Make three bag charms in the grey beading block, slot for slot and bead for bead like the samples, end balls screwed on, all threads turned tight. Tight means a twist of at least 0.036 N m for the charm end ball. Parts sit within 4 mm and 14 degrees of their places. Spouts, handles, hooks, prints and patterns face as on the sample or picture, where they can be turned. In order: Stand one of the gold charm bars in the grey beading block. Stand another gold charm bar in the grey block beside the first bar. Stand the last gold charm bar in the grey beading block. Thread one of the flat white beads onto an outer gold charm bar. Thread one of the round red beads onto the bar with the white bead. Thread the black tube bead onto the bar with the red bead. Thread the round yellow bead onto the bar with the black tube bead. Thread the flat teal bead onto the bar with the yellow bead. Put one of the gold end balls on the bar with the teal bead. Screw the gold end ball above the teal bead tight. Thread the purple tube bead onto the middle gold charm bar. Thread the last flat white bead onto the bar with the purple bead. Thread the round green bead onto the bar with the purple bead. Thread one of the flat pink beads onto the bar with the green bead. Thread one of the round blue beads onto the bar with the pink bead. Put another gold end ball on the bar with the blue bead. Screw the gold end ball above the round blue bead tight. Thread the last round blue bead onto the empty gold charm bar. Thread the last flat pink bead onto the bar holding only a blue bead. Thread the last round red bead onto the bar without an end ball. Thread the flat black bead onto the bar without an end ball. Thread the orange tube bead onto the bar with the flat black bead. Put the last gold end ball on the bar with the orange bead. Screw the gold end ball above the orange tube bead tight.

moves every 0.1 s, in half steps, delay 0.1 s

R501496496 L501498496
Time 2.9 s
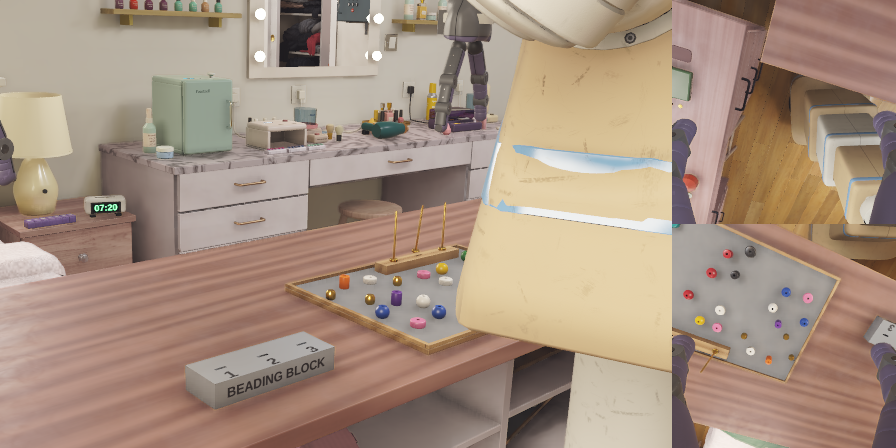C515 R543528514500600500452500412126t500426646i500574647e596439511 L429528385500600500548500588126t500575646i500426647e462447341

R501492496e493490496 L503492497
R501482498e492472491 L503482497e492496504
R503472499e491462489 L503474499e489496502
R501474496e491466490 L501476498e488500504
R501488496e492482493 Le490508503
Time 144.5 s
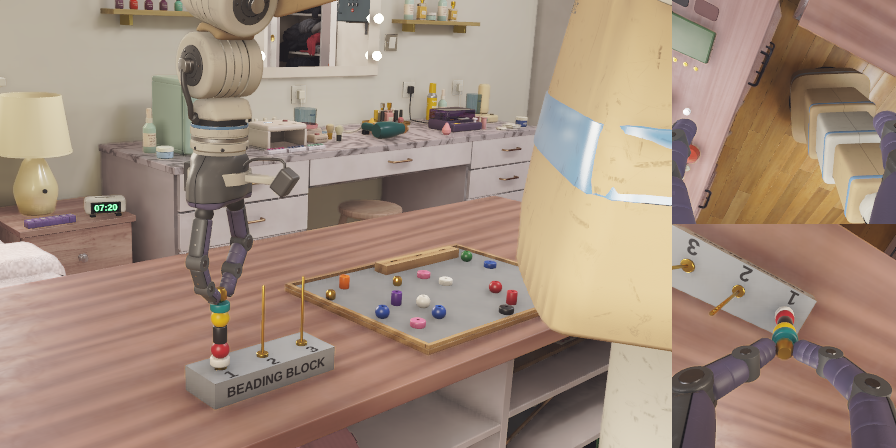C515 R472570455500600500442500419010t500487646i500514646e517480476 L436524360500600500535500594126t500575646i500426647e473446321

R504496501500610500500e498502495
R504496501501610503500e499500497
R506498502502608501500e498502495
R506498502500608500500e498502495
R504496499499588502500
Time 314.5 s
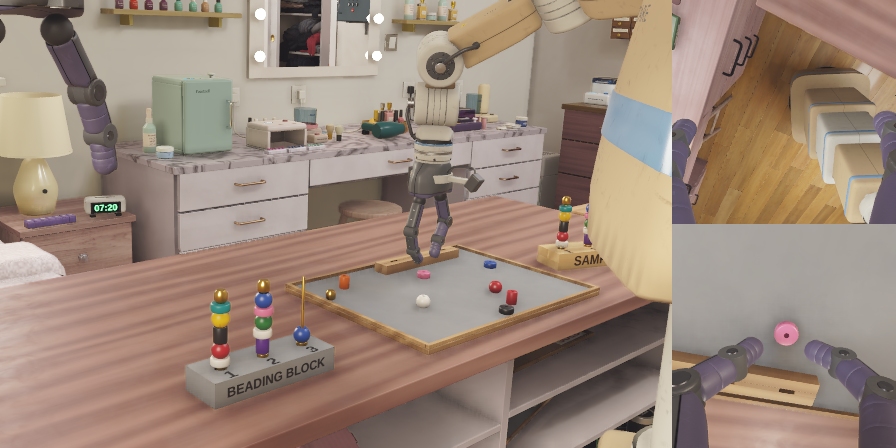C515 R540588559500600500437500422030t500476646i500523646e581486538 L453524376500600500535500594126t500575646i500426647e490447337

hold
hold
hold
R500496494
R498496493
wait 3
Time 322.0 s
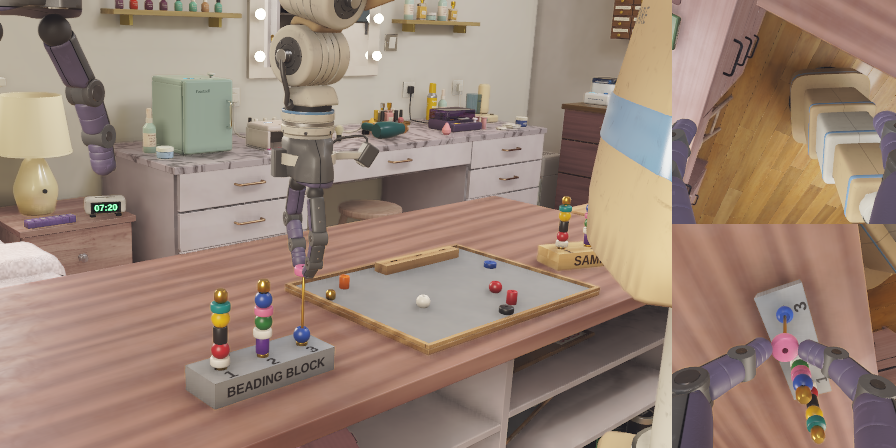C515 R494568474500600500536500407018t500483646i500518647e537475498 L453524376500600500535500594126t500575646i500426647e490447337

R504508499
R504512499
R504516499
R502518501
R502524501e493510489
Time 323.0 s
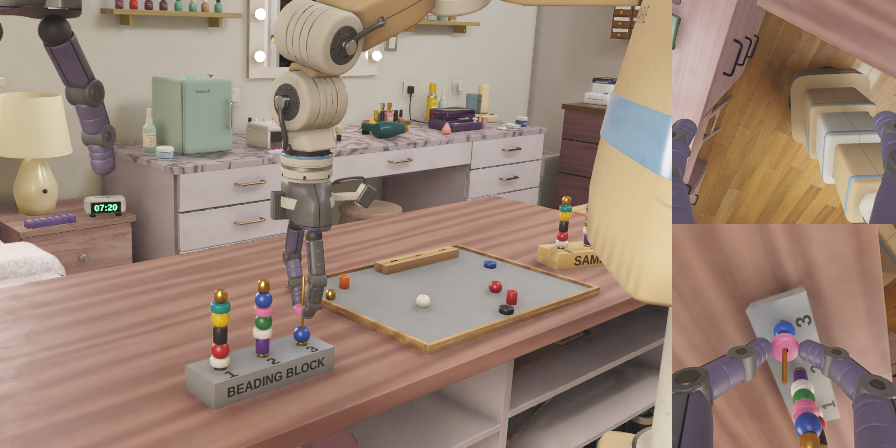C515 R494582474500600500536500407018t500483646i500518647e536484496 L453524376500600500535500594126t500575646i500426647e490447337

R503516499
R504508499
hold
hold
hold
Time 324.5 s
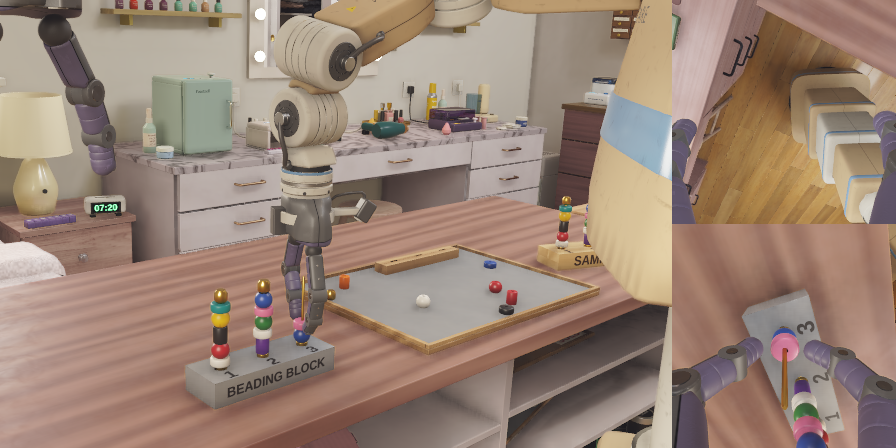C515 R494584474500600500536500407029t500476646i500523647e536486495 L453524376500600500535500594126t500575646i500426647e490447337

R519484518
R535482532500502500500
R551484548498508499500
R565488562499514497500
R575490569499520497500
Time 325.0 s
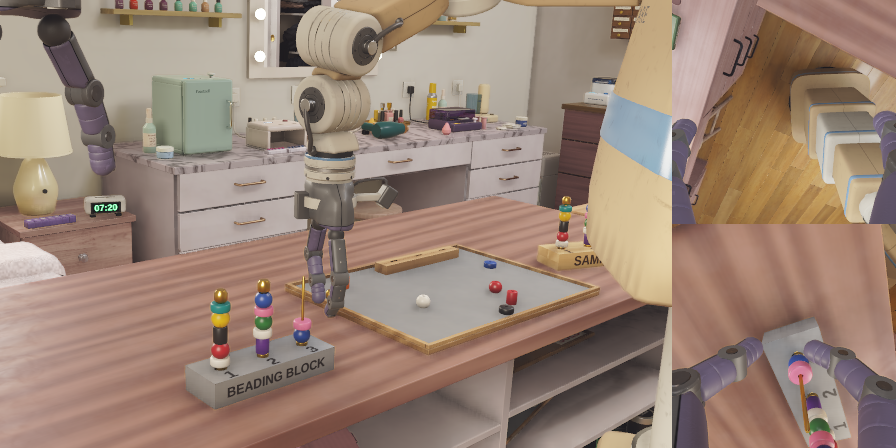C515 R502581482500600500532500405029t500476646i500523647e540483505 L453524376500600500535500594126t500575646i500426647e490447337

R580492573499524496500
R581494576499526496500e562490569
R579496575499524496500
R579496575499524496500
R581498576499526496500
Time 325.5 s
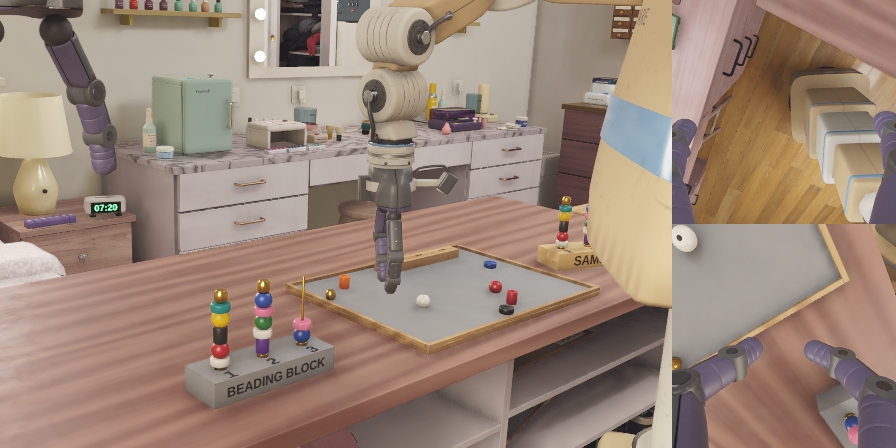C515 R522580502502600499511499401029t500476646i500523647e557480525 L453524376500600500535500594126t500575646i500426647e490447337

R581498576499526496500
R580500573499524496500
R578500573501524496500e576498532
R576502572502526494500e570498525
R577504570502524494500e571508521
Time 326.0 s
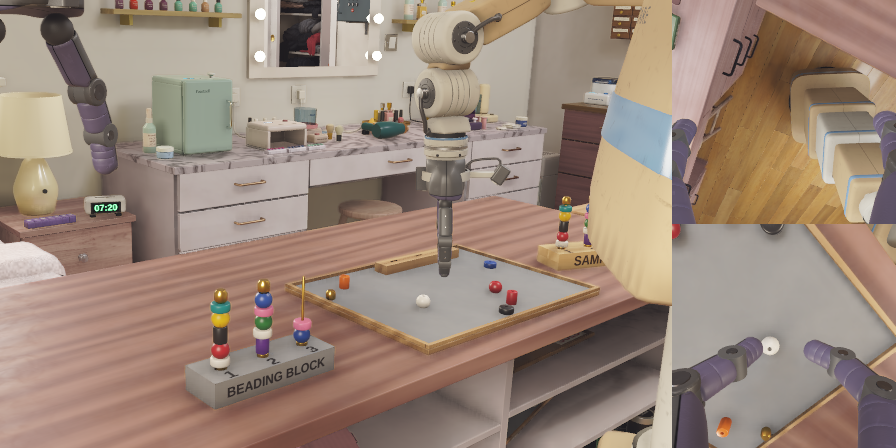C515 R543580522505600498487498401029t500476646i500523647e580480538 L453524376500600500535500594126t500575646i500426647e490447337

R577508570501524496500e575516516
R570510566501520496500e562516510
R561512556501516496500e547512504
R548514543503510499500e533508503
R535516532e521508501
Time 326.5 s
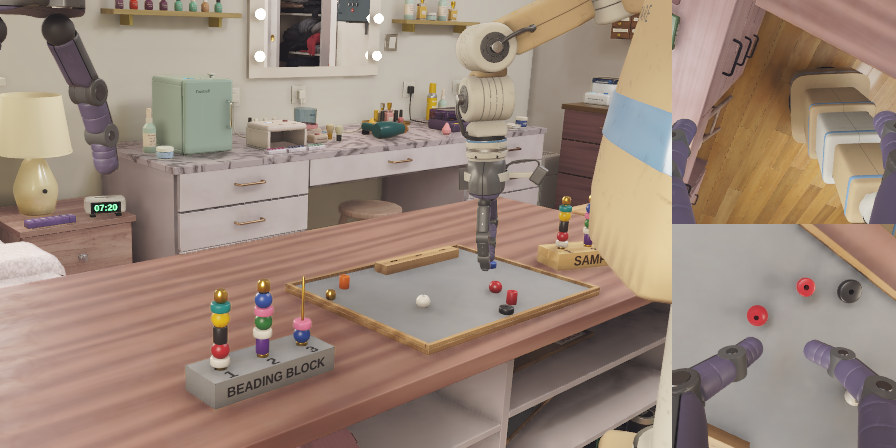C515 R562584541508600497469499405029t500476646i500523647e601484542 L453524376500600500535500594126t500575646i500426647e490447337

R524516521502502501500e513514500
R512512509
R506508502
hold
R501498496
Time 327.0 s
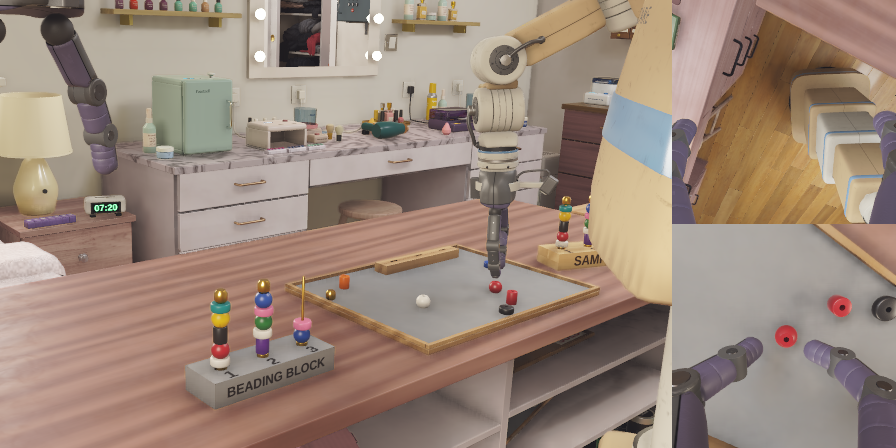C515 R566588544508600497468500405029t500476646i500523647e603486542 L453524376500600500535500594126t500575646i500426647e490447337

hold
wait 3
R500496494
hold
R499496496
hold
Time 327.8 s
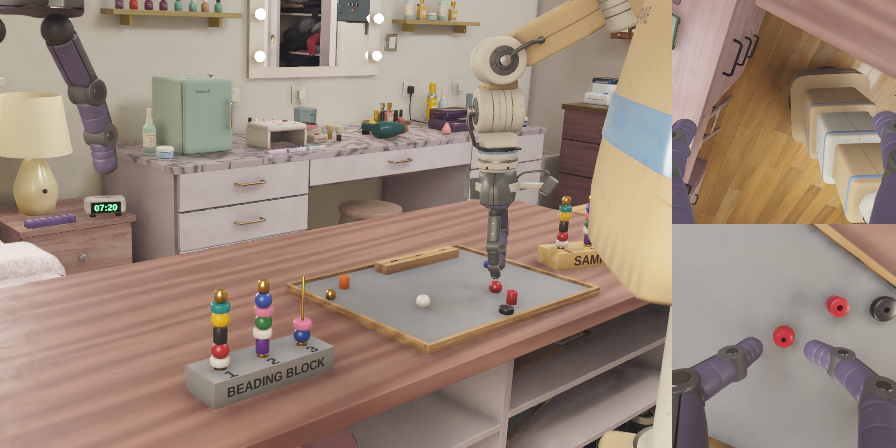C515 R565588544508600497468500405029t500476646i500523647e603486542 L453524376500600500535500594126t500575646i500426647e490447337

hold
R503500497
R503506497
R501516498
R501520498
R501520498
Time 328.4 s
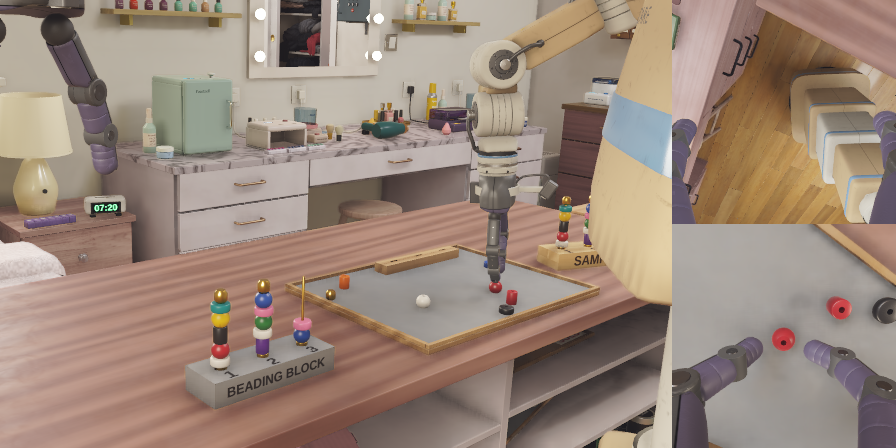C515 R565591544508600497468500405029t500476646i500523647e602487542 L453524376500600500535500594126t500575646i500426647e490447337

R501516496500500500500
R501512496
R501504498
hold
R503498497
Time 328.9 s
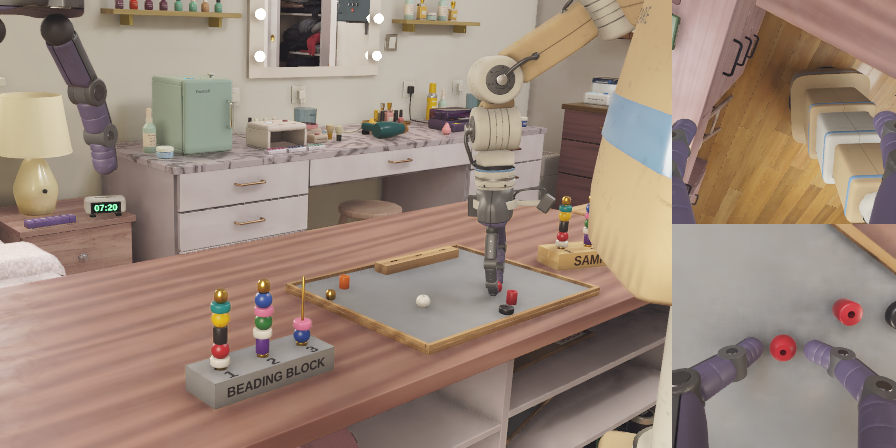C515 R565595544508600497468500405029t500476646i500523647e600488542 L453524376500600500535500594126t500575646i500426647e490447337

hold
hold
R501496498t500506500i500495500
hold
Rt500506500i500495500
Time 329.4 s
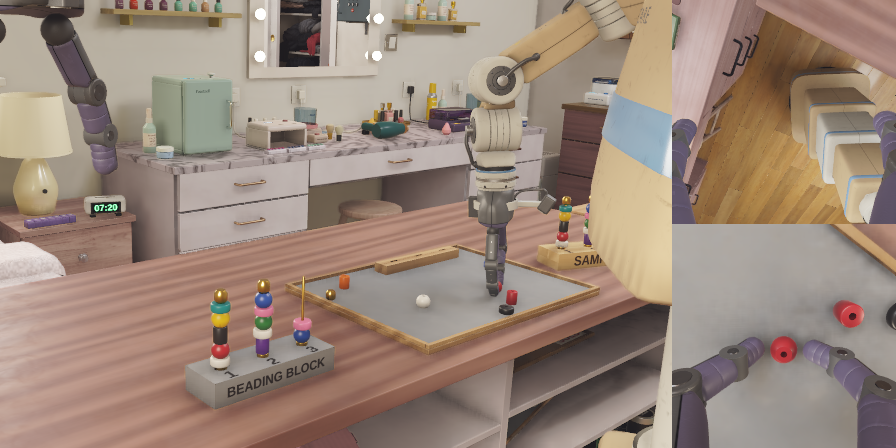C515 R565595544508600497468500405025t500479646i500521647e600488542 L453524376500600500535500594126t500575646i500426647e490447337

Rt500501500i500499500
Rt500505498i500494498
Rt500506498i500491497
R501494496t500506498
R501488496
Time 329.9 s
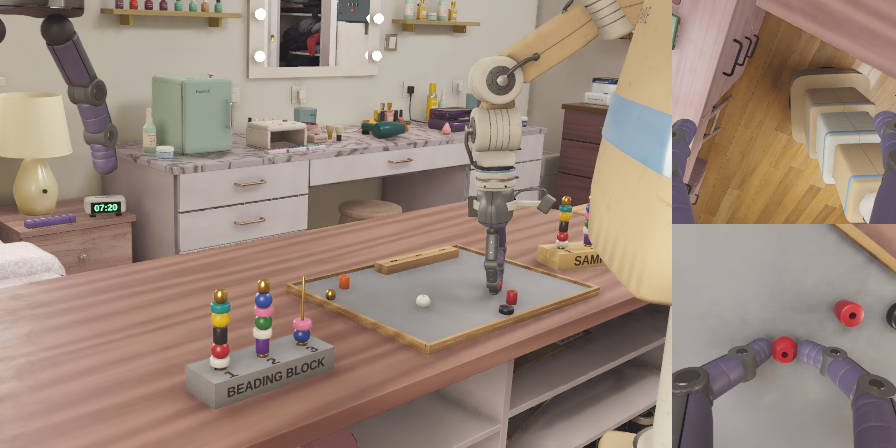C515 R565595544508600497468500405015t500484646i500516646e600488542 L453524376500600500535500594126t500575646i500426647e490447337

R499478496
R490464488
R479452475500498500500
R462448459500490500500
R448446445500480500500
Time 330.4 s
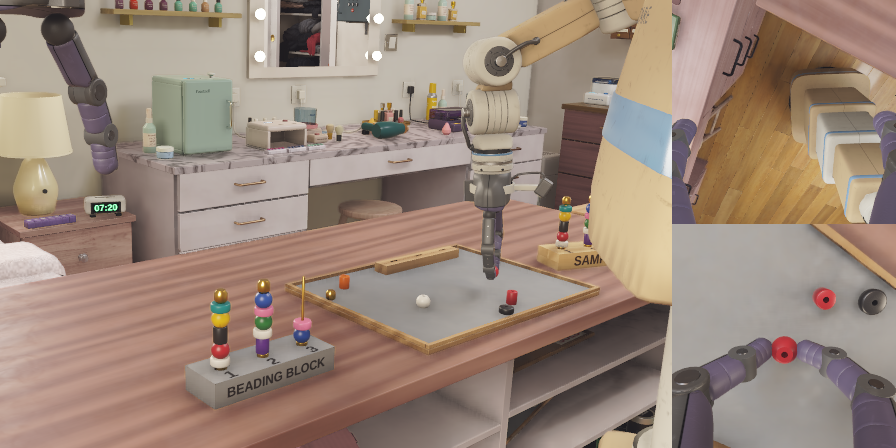C515 R561586539508600498471500404015t500484646i500516646e599485542 L453524376500600500535500594126t500575646i500426647e490447337

R438450437500476500500
R431456431500474500500
R429460426500472500500
R427462425500470500500e408474473
R427466425500470500500e404466465
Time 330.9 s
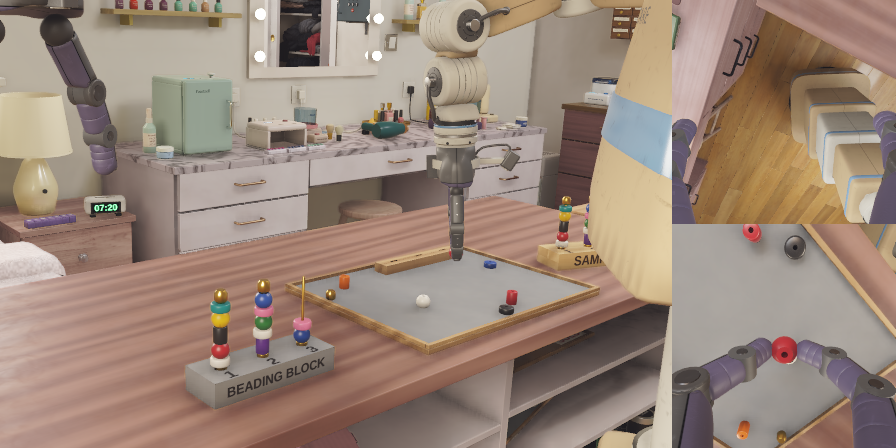C515 R542575521508600500495500400015t500484646i500516646e581480538 L453524376500600500535500594126t500575646i500426647e490447337

R429470426500472500500e407470458
R429472426500472500500e413476454
R429472426498472499500e414470444
R428474427498472499500e419472437
R426474427500472500500e423478430
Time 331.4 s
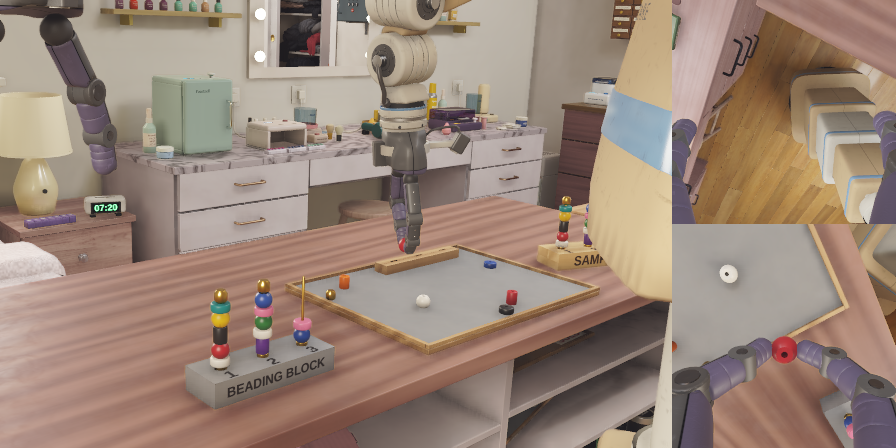C515 R522568502508600502522500402015t500484646i500516646e557472524 L453524376500600500535500594126t500575646i500426647e490447337

R425474424499472502500
R429478426499472502500
R430480428500472500500
R435484432500474500500
R441488439500480500500
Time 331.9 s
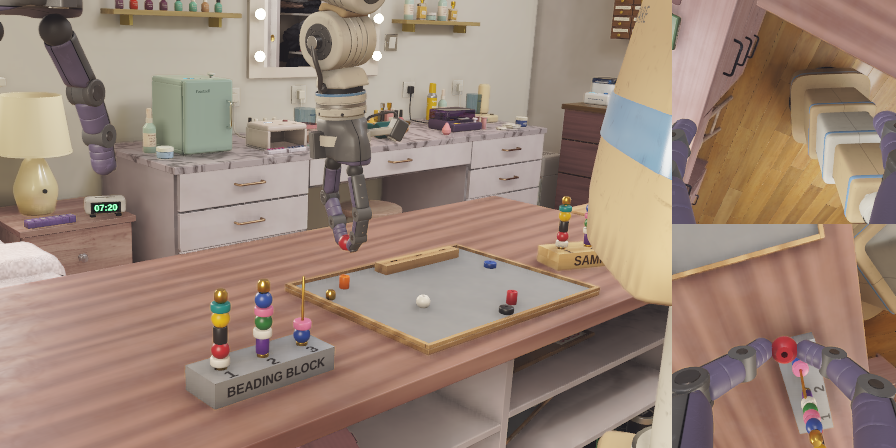C515 R502563483508600504546500411015t500484646i500516646e540470503 L453524376500600500535500594126t500575646i500426647e490447337

R451492448499486502500
R461498460
R472504471
R483508481
R494508494
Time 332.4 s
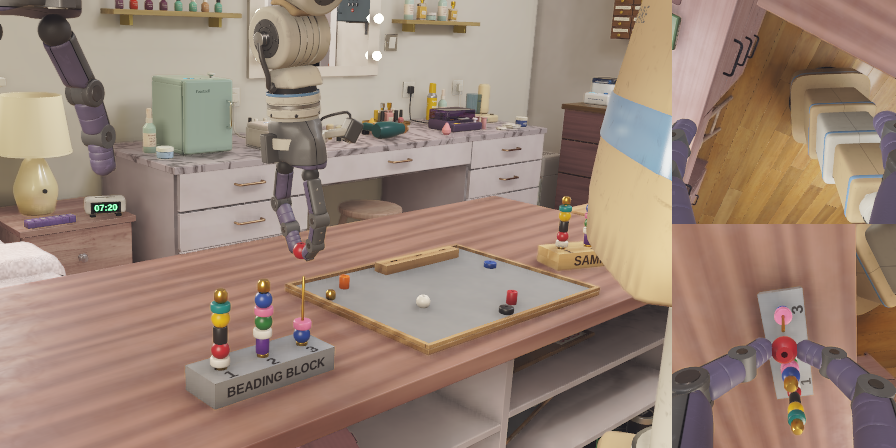C515 R492563472508600504551500414015t500484646i500516646e534472488 L453524376500600500535500594126t500575646i500426647e490447337

R501504498
hold
R504498501502500501500
hold
hold
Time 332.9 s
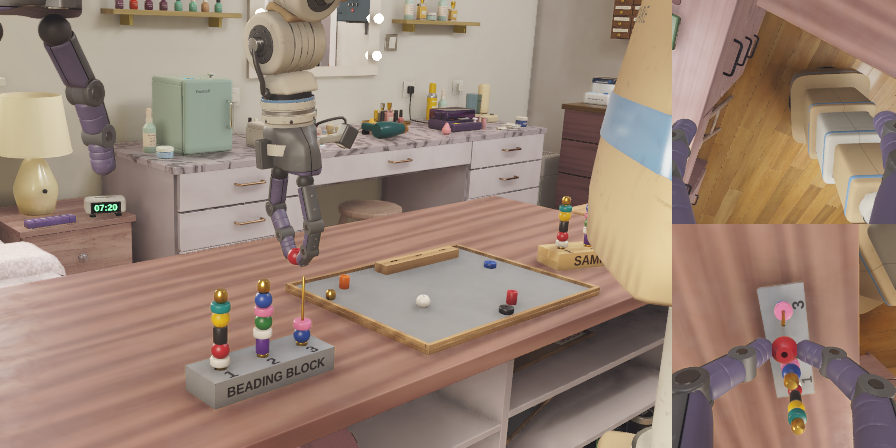C515 R491564472507600505551500414015t500484646i500516646e534473487 L453524376500600500535500594126t500575646i500426647e490447337

hold
hold
R508498503
R509498503
hold
hold
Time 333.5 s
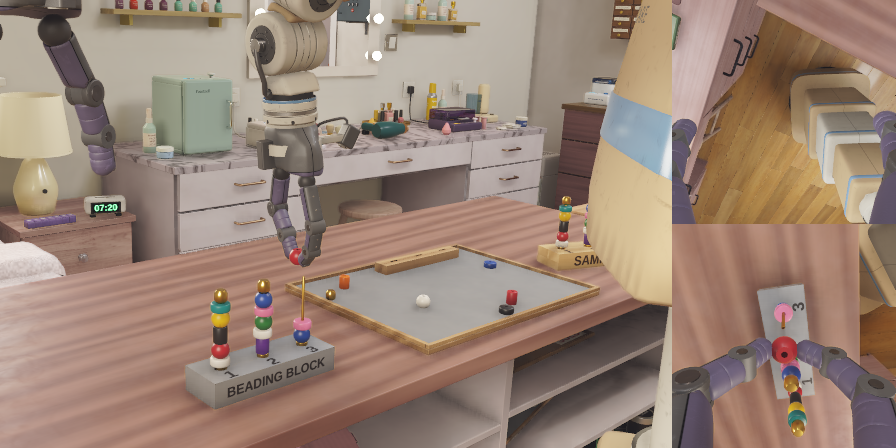C515 R492564473507600505551500414015t500484646i500516646e534473488 L453524376500600500535500594126t500575646i500426647e490447337

R506498502
R507500505
R511504506
R512510507
R512514507
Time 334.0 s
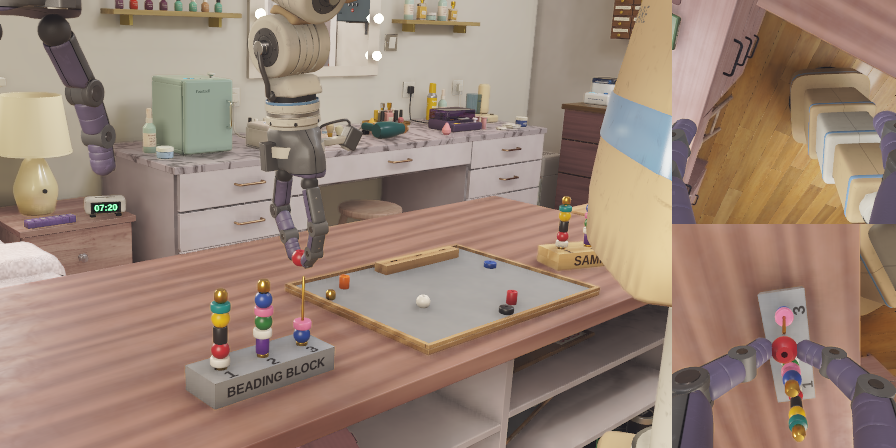C515 R493565473507600505551500414015t500484646i500516646e534473489 L453524376500600500535500594126t500575646i500426647e490447337

R509512505
R506510502
R504508501
R504508499
R504510499
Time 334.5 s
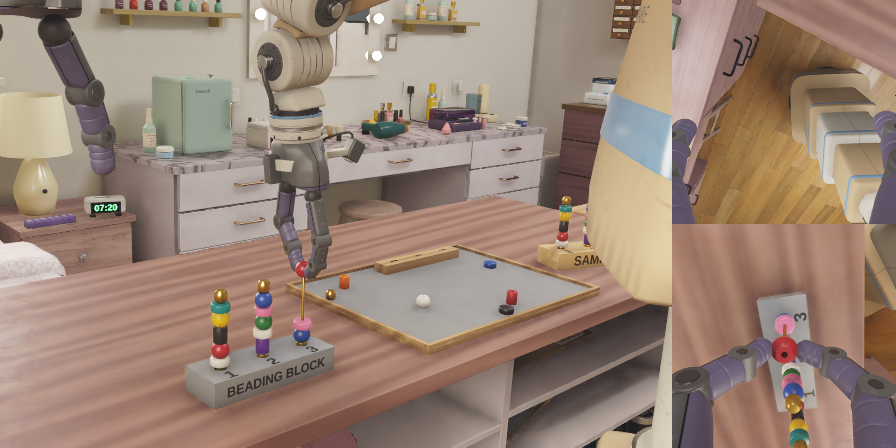C515 R494569474507600505551500414015t500484646i500516646e534475490 L453524376500600500535500594126t500575646i500426647e490447337

R504512499
R504518501
R504524501
R504528501
R504532499
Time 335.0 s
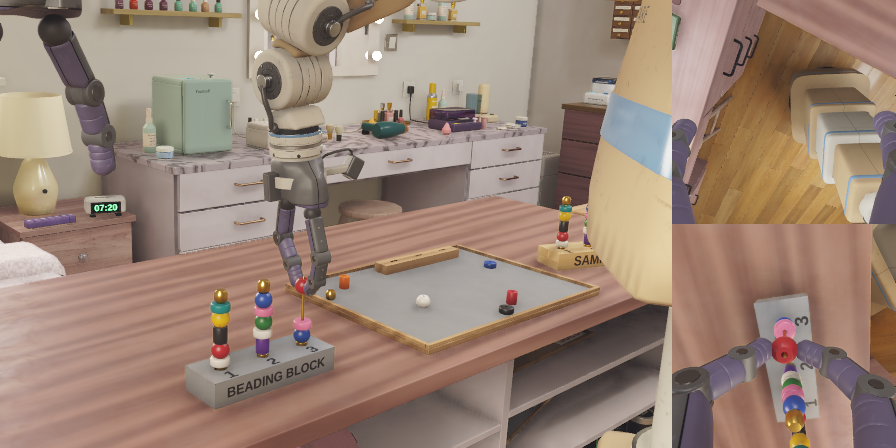C515 R494575474508600505551500414015t500484646i500516646e534480489 L453524376500600500535500594126t500575646i500426647e490447337

R504532499
R504526501
R504516501
R504508499
R506502500
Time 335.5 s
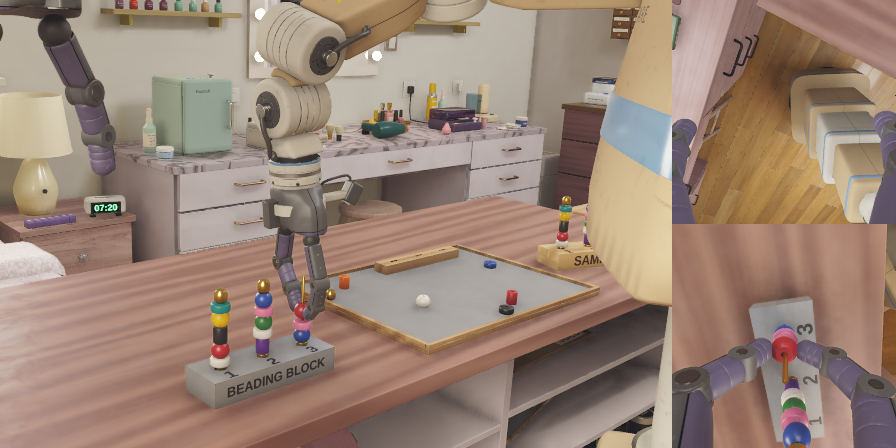C515 R494581474507600505551500414015t500484646i500516646e533484488 L453524376500600500535500594126t500575646i500426647e490447337

hold
R504498501
hold
hold
Rt500504499i500495499
Rt500501500i500498500
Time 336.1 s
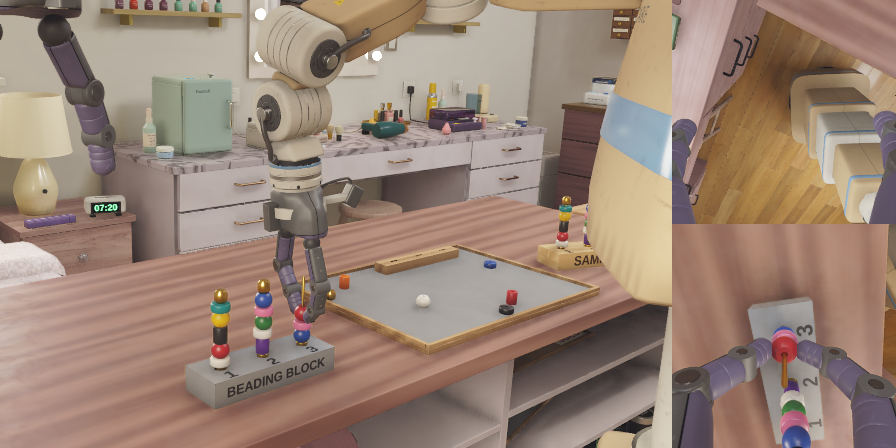C515 R494582474507600505551500414015t500484646i500516646e533485488 L453524376500600500535500594126t500575646i500426647e490447337

Rt500499500i500501500
Rt500497500i500503500
Rt500495500i500505500
Rt500494500i500506500
Ri500504500
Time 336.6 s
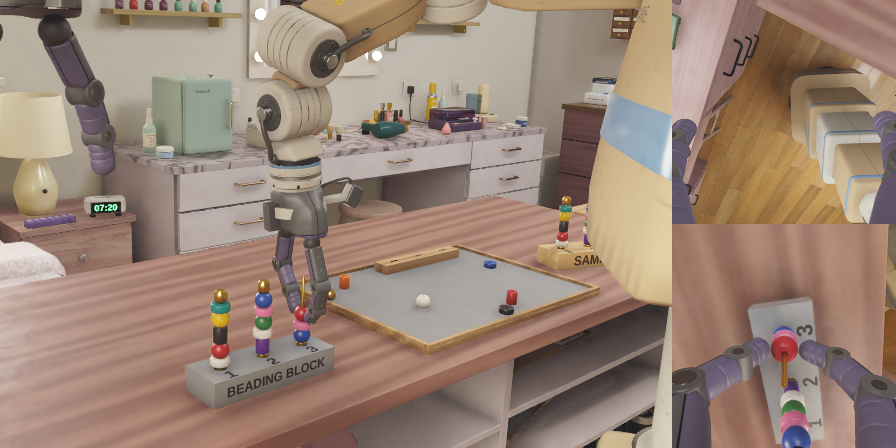C515 R494582474507600505551500414025t500479646i500521647e533485488 L453524376500600500535500594126t500575646i500426647e490447337

hold
R506496502i500501500
R509490503
R514486507
R529484519500502500500
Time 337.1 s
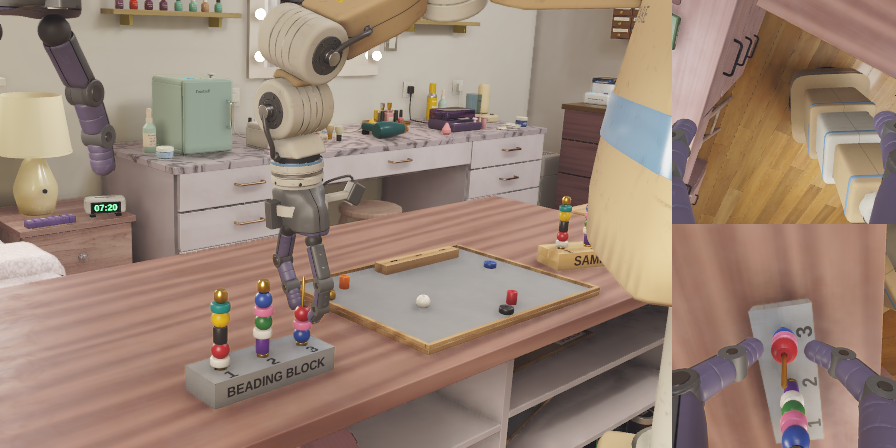C515 R494581474507600505551501414030t500477646i500523647e533484488 L453524376500600500535500594126t500575646i500426647e490447337

R547484530500510500500e518482555
R567486543501528503500e534482578 Le499502508
R582492551501546504500e545490593
R590494558501560504500e557498597
R593500559501564504500
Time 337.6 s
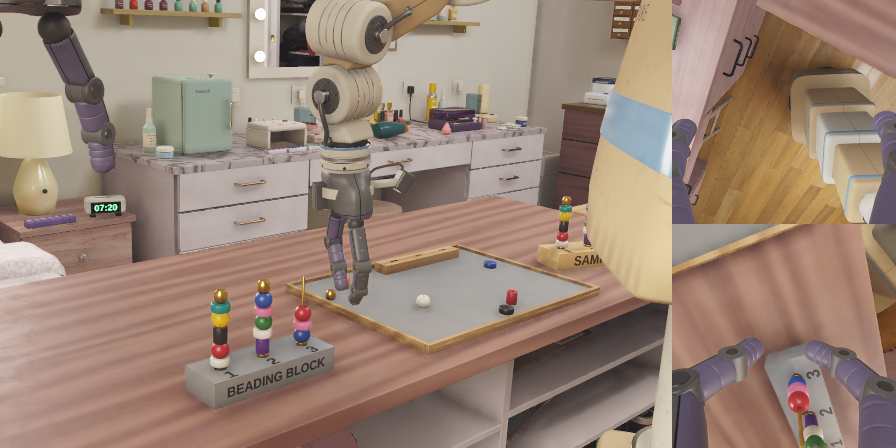C515 R509578484505600504529502404030t500477646i500523647e541479506 L453524376500600500535500594126t500575646i500426647e490446337

R593500559501566504500
R592502558501566503500
R592502558501566503500
R590502556501564503500
R592504557499566504500
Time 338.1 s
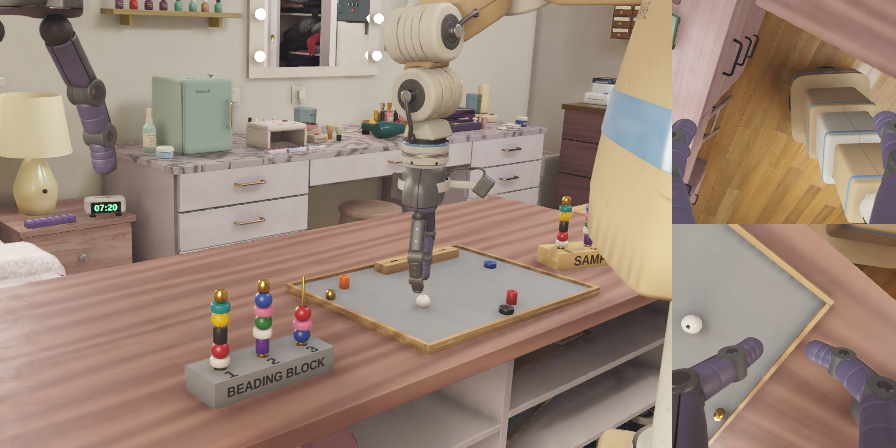C515 R536579502503600502463503407030t500477646i500523647e567482532 L453524376500600500535500594126t500575646i500426647e490446337

R592508558499566504500
R587510555499562502500
R584512551499560502500
R573514545499550502500
R561516537500534500500
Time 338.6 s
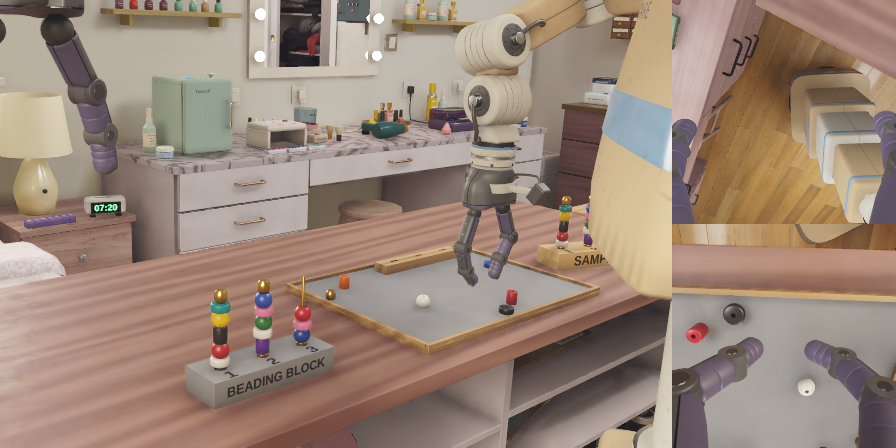C515 R556582515500600500422500438030t500477646i500523647e592485541 L453524376500600500535500594126t500575646i500426647e490446337

R547520528500520500500
R532520518
R517516511
R509512503
hold
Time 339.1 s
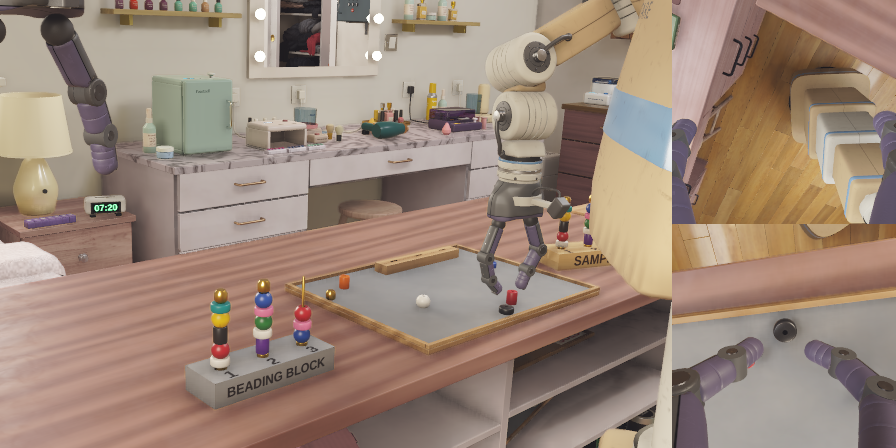C515 R565588522500600500415500448030t500477646i500523647e605487542 L453524376500600500535500594126t500575646i500426647e490446337

hold
hold
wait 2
R498496495
R496496494
hold
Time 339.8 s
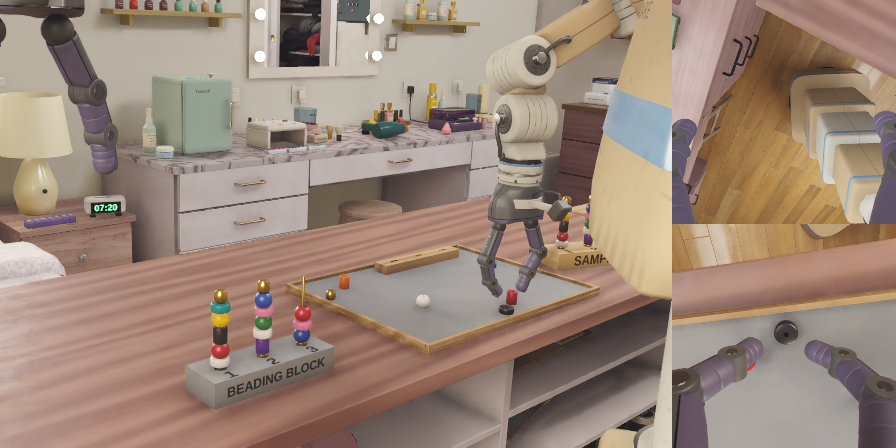C515 R565588521500600500415500448030t500477646i500523647e604487542 L453524376500600500535500594126t500575646i500426647e490446337

hold
hold
R501502496
R501508496
R501514498
R503520499
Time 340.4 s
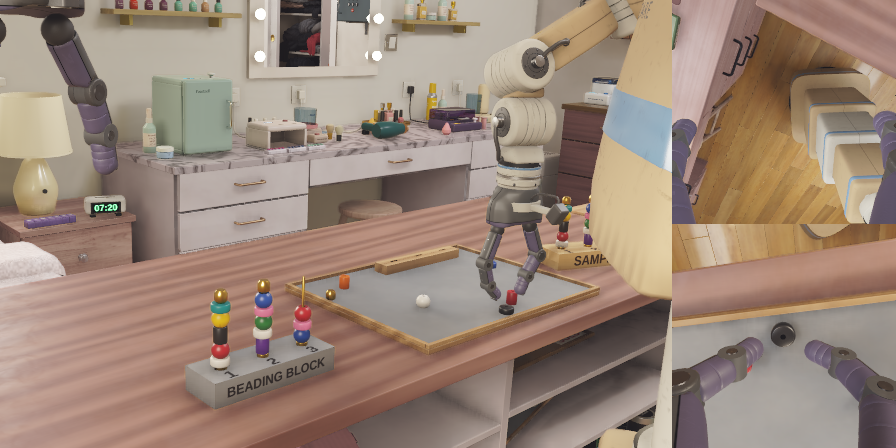C515 R565590521500600500415500448030t500477646i500523647e604488542 L453524376500600500535500594126t500575646i500426647e490446337

R503520497
R503518497e483502500
R501510498e485502499
R499504497e492504499
Re494500500
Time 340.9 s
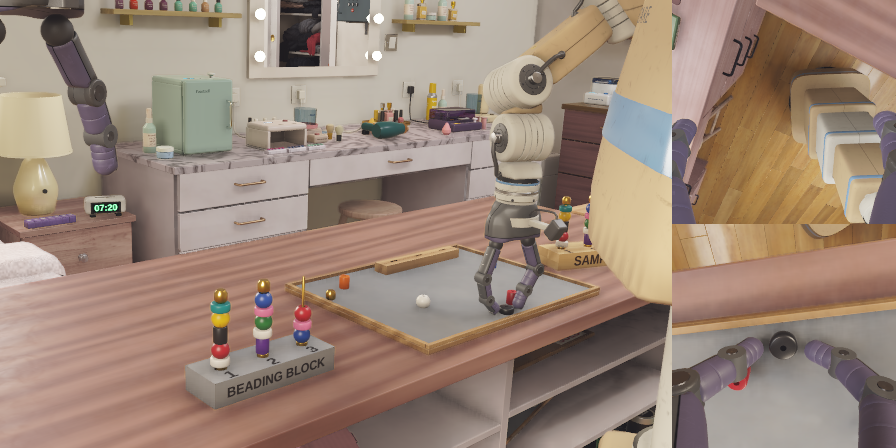C515 R565595521500600500415500448030t500477646i500523647e601489541 L453524376500600500535500594126t500575646i500426647e490447337

hold
hold
hold
Rt500505500i500495500
hold
Rt500505500i500495500
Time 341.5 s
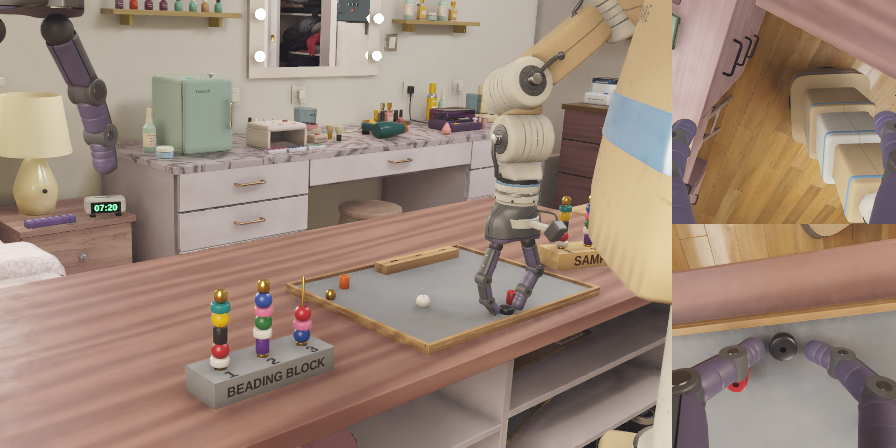C515 R565595521500600500415500448023t500480646i500520647e601489541 L453524376500600500535500594126t500575646i500426647e490447337

Rt500501500i500498500
Rt500503499i500496499
Rt500502500i500497500
R501498498t500502499i500496499
hold
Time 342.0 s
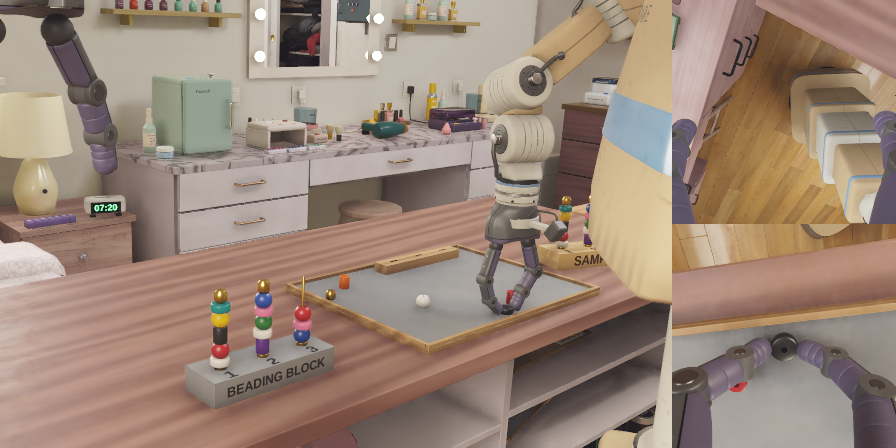C515 R565595521500600500415500448018t500483646i500517647e601489541 L453524376500600500535500594126t500575646i500426647e490447337

R501494496t500503499i500496499
R501486496
R496472494
R487456489
R470448478500490500500
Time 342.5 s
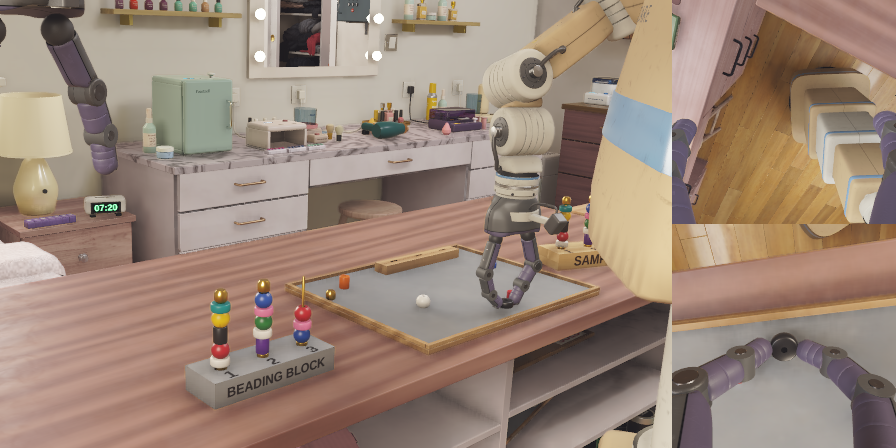C515 R564591521500600500415500448017t500483645i500517647e602488542 L453524376500600500535500594126t500575646i500426647e490447337

R452442463500476500500
R436442454500464500500
R427448450501458498500
R422454446501456498500
R420458444500456500500
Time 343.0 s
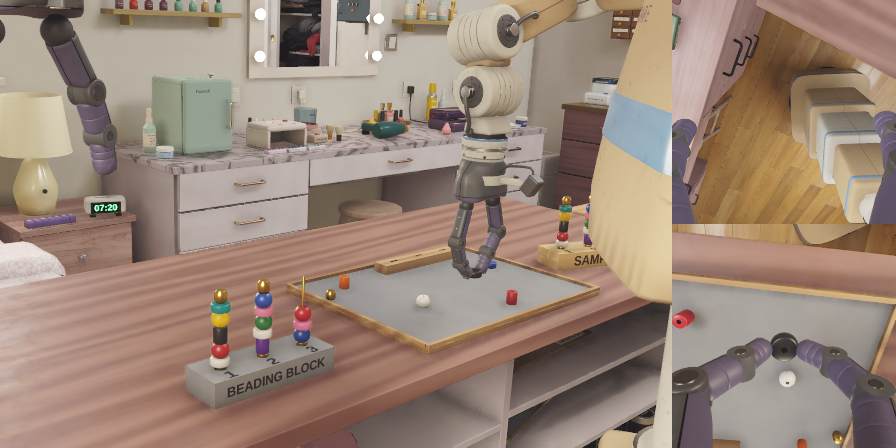C515 R546576509500600500435500424017t500483645i500517647e582482539 L453524376500600500535500594126t500575646i500426647e490447337

R420462444500456500500e404472459
R419464441500454500500
R418466443499454502500
R418466443499454502500
R417468442499454502500e425472437
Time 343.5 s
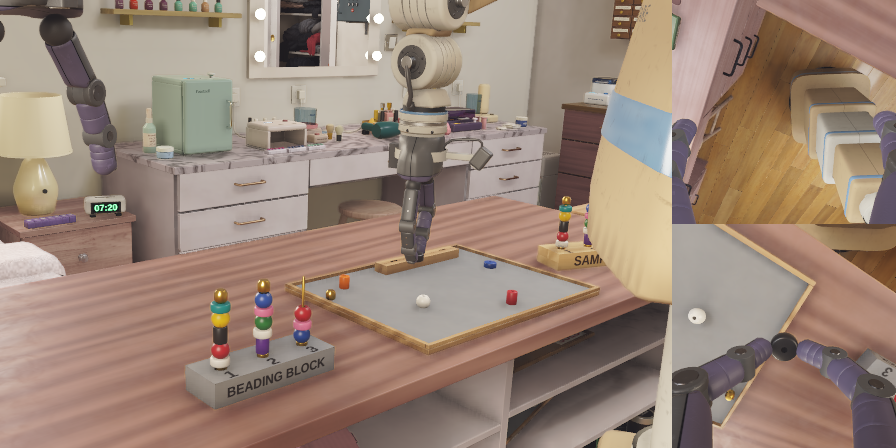C515 R524568494500600500473500404017t500483645i500517647e560475527 L453524376500600500535500594126t500575646i500426647e490447337

R418472443500456500500e426464427
R418472443500456500500e431468420
R422476446499458502500e441480421
R430482452499464502500
R437484456501472503500
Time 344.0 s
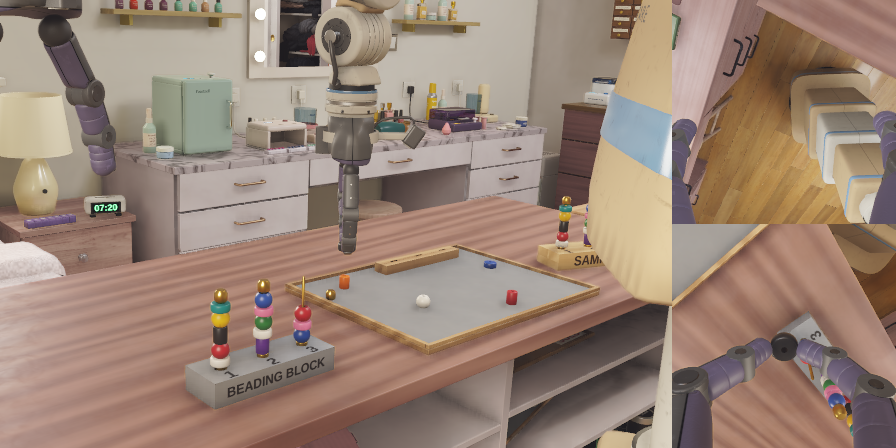C515 R502562480501600500511500401017t500483645i500517647e543468507 L453524376500600500535500594126t500575646i500426647e490447337

R451492465501484503500
R463500474499492502500
R474506482
R486508491
R497506497
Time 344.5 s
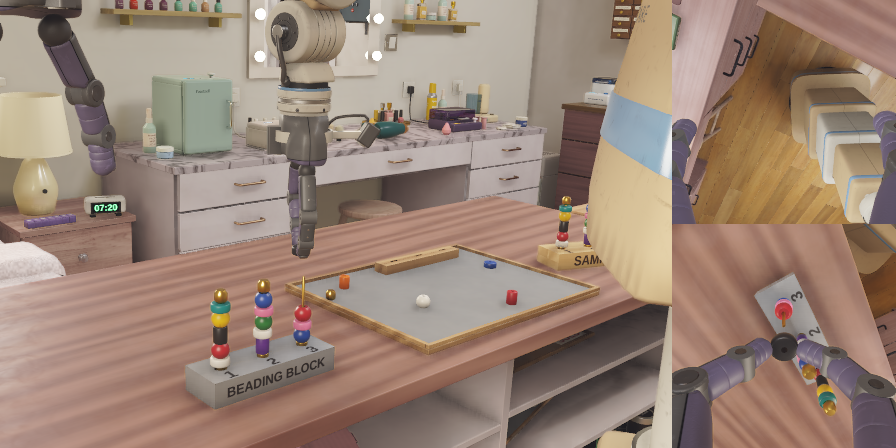C515 R492562473500600500520500402017t500483645i500517647e537470496 L453524376500600500535500594126t500575646i500426647e490447337

hold
hold
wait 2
R504498501
R508498503
hold
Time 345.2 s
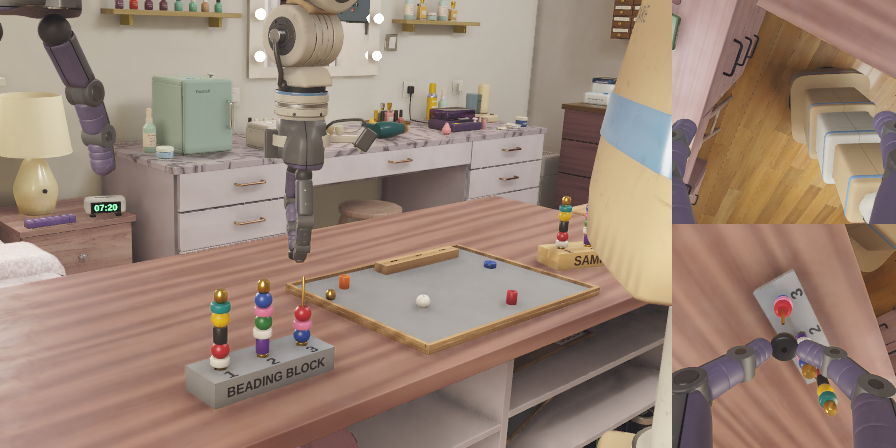C515 R492563473500600500520500402017t500483645i500517647e537470496 L453524376500600500535500594126t500575646i500426647e490447337

R506498502
hold
hold
R506502500
R510506502
R510512502
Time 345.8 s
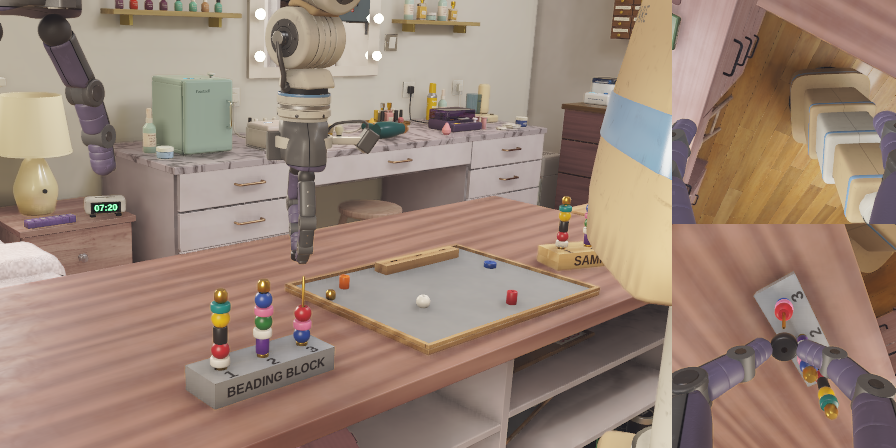C515 R493564474500600500520500402017t500483645i500517647e537470496 L453524376500600500535500594126t500575646i500426647e490447337

R510516502
R508516501
R506512502
R504508501
R502506501
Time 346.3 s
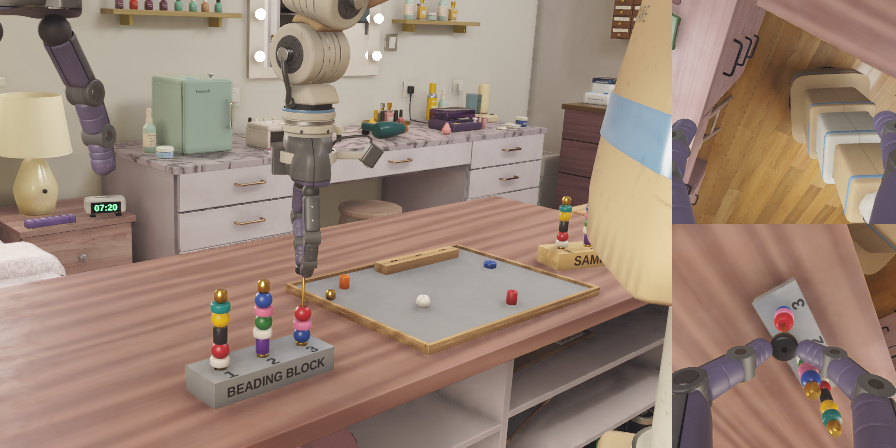C515 R494568474500600500519500402017t500483645i500517647e537473497 L453524376500600500535500594126t500575646i500426647e490447337

R503506499
R504508499
R504512499
R504514501
R504518501
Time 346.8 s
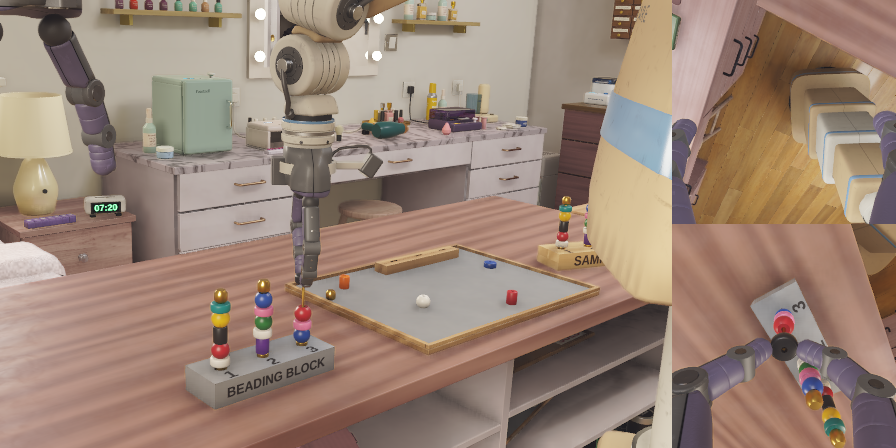C515 R494571474500600500519500402017t500483645i500517647e537475497 L453524376500600500535500594126t500575646i500426647e490447337

R504522501
R504524499
R503520499
R502512501
R504506501
